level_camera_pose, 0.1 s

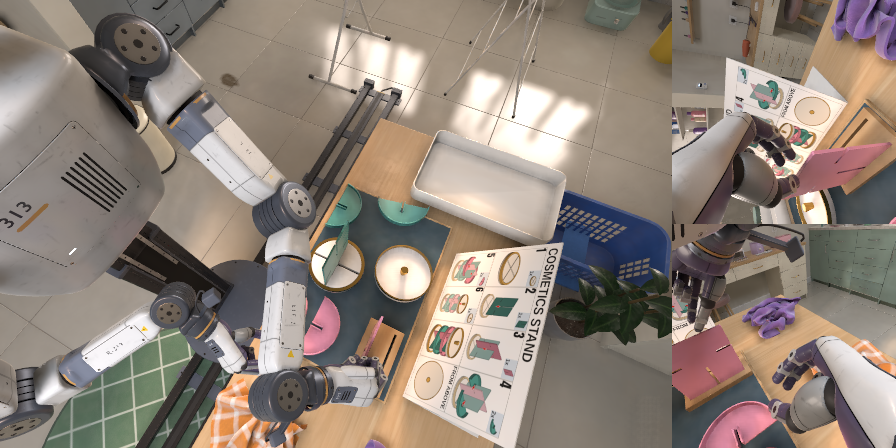R -154 759 56, 69 71 16, 23 0 -97, 17, tips 15 31 124, 24 63 125, 6 63 125, -10 40 66, -21 39 59. L 44 720 19, 27 80 54, -89 0 45, 16, tips 15 -31 125, 24 -62 125, 6 -63 125, -10 -40 66, -22 -39 59. Camera 922, -1 91 42, 100 1 0
R461690264569571516523500403017t500500500i500500500m500500500r500500500l500500500 L511680255527580554411500545016t500500500i500500500m500500500r500500500l500500500

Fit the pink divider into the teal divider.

R462690264t500499500 L511682255527580554411500545016r500500499l500500499
